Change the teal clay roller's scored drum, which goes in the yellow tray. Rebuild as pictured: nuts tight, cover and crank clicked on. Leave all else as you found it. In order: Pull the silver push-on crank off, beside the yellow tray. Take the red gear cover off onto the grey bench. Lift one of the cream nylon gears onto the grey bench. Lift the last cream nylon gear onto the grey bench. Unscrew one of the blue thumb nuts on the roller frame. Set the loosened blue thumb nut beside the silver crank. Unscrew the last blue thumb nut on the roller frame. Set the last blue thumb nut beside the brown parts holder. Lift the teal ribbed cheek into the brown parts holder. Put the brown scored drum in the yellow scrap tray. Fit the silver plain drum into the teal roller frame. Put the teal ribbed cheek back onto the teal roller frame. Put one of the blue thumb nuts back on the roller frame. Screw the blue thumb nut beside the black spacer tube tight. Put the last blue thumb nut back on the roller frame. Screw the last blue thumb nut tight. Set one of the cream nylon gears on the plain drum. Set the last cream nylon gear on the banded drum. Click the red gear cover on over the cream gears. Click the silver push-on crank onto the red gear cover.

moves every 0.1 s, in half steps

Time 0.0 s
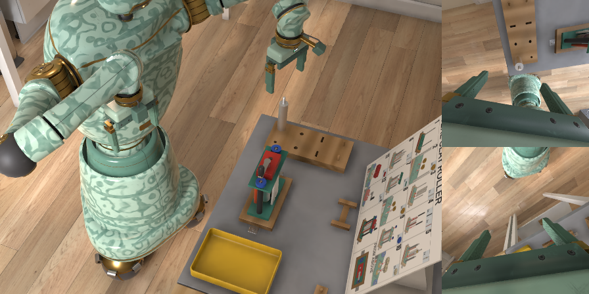C549 R443766494500600501571499570110e389734451 L538770545500600500430500429110e549732615

hold
R498492502 L498492502e495484505
R497478503e490470510 L497476503e488458510
R497460503498500498500e482446517 L497456503498500498500e479436512
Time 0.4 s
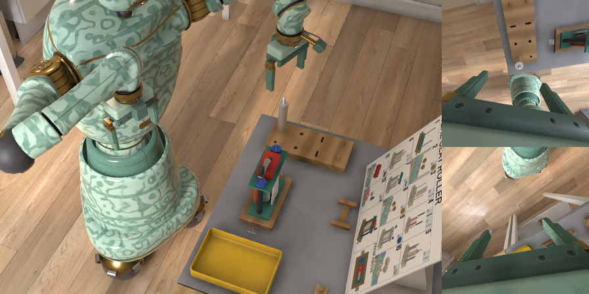C549 R443763494500600501571499570110e388731452 L538766546500600500429500429110e547728616

R495448503e482442519 L497446503e477432509
R498454502e488452516 L498454502e482444506
R500460498e491454514 L500460498e483448504
R500468500500500502500e491460512 L500468500e487454503
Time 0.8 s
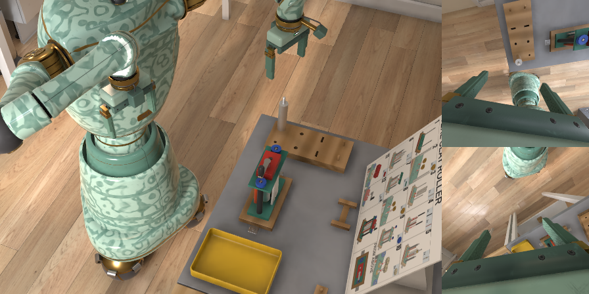C549 R443753494501600500571499570110e385719456 L538757546501600499429500429110e543715617

R500472500e492460510 L500472500e487456501
R502482498e492470509 L500484498500500502500e492466500
R500496498502500500500e495488503 Le496484499
L502502500
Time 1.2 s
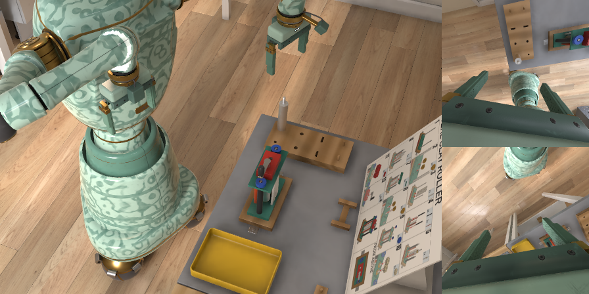C549 R443751494500600501571499570110e383713457 L538754546500600499429500429110e541708617

hold
R500496502
hold
B501499505
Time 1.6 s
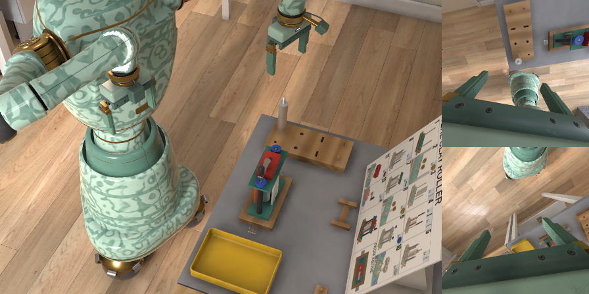C549 R443751494500600501571499570110e383714457 L538754546500600499429500429110e541708617

B505498516
B510496532
B515494546
B518493558
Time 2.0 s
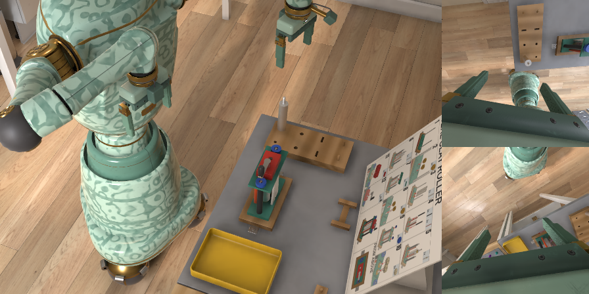C549 R453751493500600501565499576110e397714451 L543754553500600499436500423110e540708625

B521493565
B522492569
B521492568
B519493562
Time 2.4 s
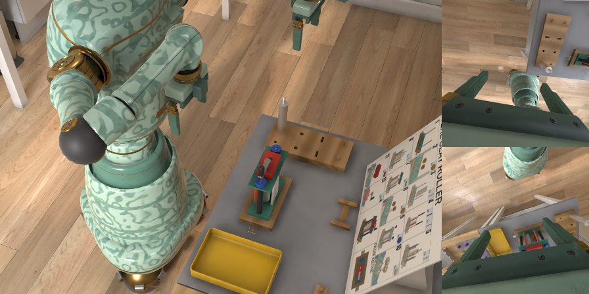C549 R479751496500600501546499589110e429714443 L553754574500600499454499411110e535708642

B517493553
B513495541
B508497525
hold
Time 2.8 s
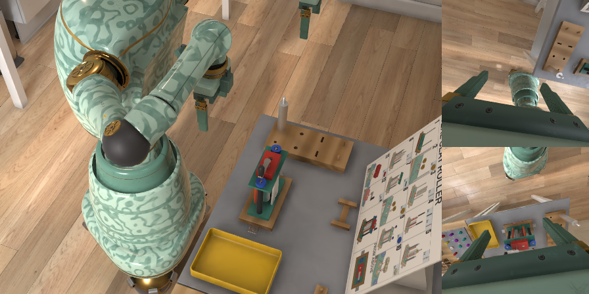C549 R491751499499600501537499593110e450714441 L557754585500600499464499407110e530708651

hold
hold
hold
hold
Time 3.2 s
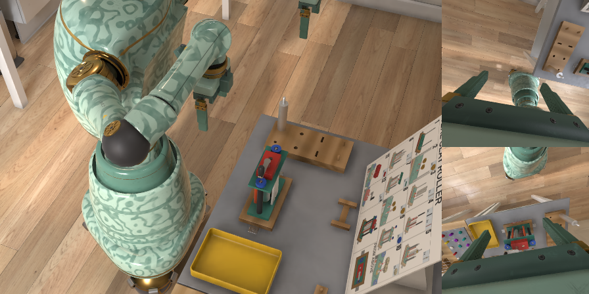C549 R490751499500600501537499593110e450714441 L556754585500600499464500407110e530708652

hold
R514488491500526500500 L509498526
R533480481500554500460 L521498556
R551492472498572500460 L526500567
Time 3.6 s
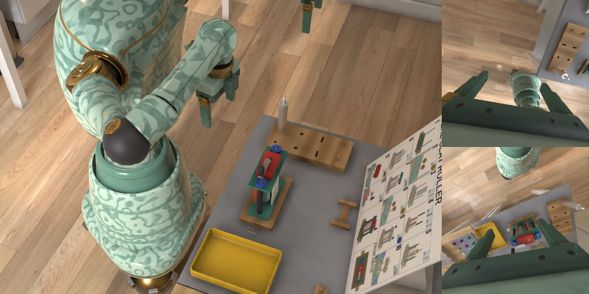C549 R495748496500600501560499580077e451713442 L559754592500600499464499407110e529709656

R559508466498580500460 L523500562
R562520460498584500464 L512500537
R562526460498586498500
R561532462498586498500 L500498500
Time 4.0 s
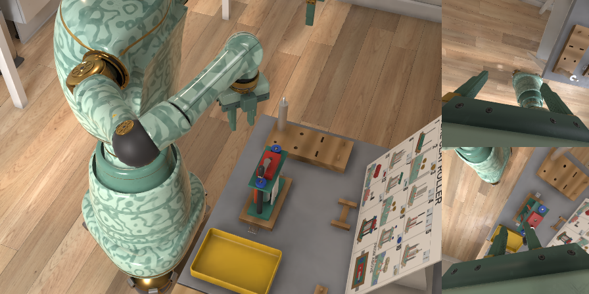C549 R507752489499600501593500537034e455715443 L562754599500600499464499407110e527712661

R559534464498586498500
R559538466498586498500
R554544467498580498500
R547554471498554498500
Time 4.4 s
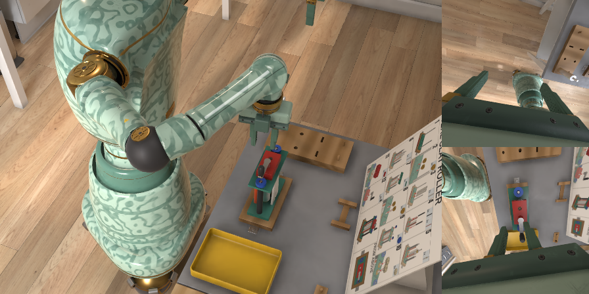C549 R520760481499600501597501475034e460721444 L562754599500600499464500407110e527712661

R538558477498526498500
R521542488
R505520495
hold
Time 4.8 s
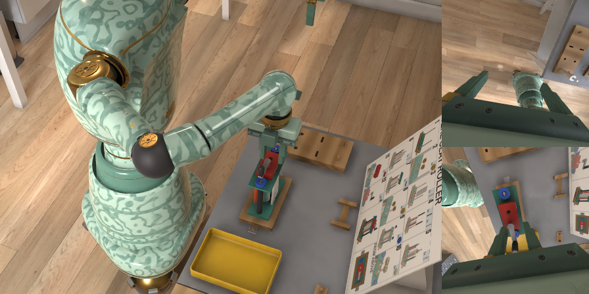C549 R525769478500600500593500464034e463727444 L562754599500600499464500407110e527712661

R498500502500500500500
hold
hold
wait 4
L498498502
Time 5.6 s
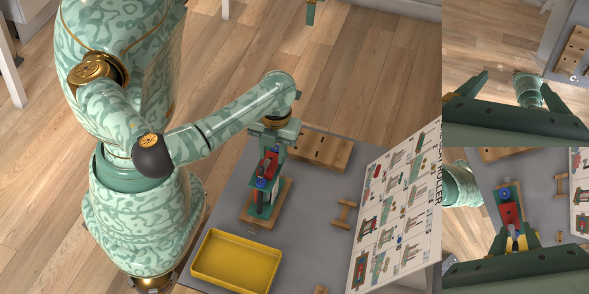C549 R525769478500600500593500463034e463727444 L562754599500600499464500407110e527712661

hold
hold
hold
R489512502500502500500
R480526506500504500500 L498498500
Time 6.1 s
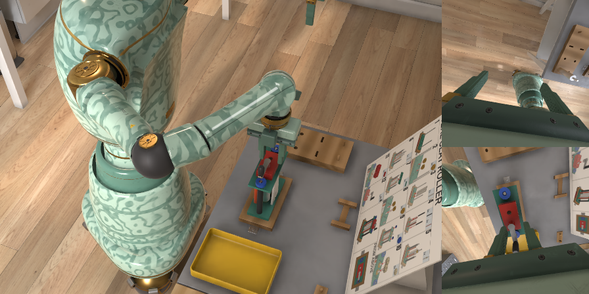C549 R524770478500600500593500463034e462727444 L562754599500600499464500407110e527712661

R485528505
R495524503
hold
R498504500
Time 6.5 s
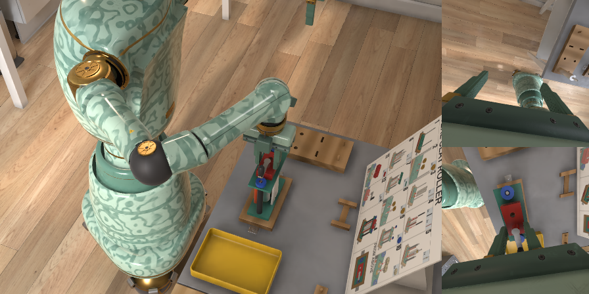C549 R522775479500600500592500462034e461730443 L562754599500600499464500407110e527711661

hold
R498500500500500500466
hold
hold
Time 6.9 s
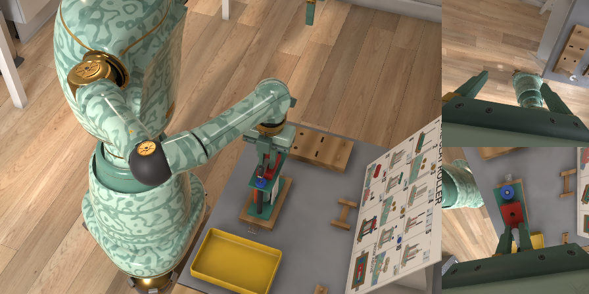C549 R522775478500600500592500462015e461730443 L562754599500600499464500407110e527711661

hold
hold
hold
R500478500
R502460498500500498500
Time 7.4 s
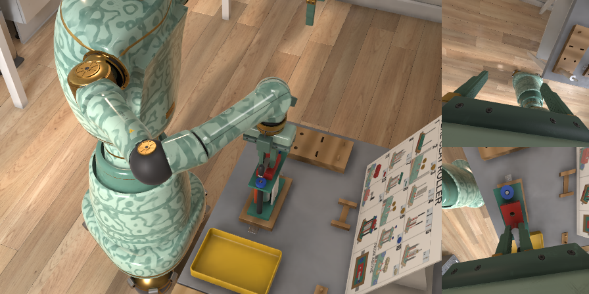C549 R523773478500600500592500462015e461730443 L562754598500600499464500407110e527712661

R512460484503502497500
R524486466507500497500
R538518449511500496500e499526496
R546544438513500495500
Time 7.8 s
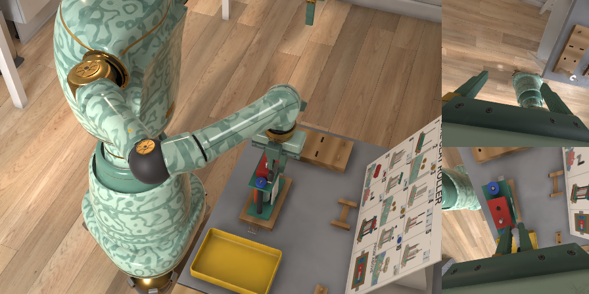C549 R529773470502600507592501462015e461730443 L562754599500600499464500407110e527711661

R547560436514500493500
R543568442514500491500
R540576447514502493500
R537580453514502493500
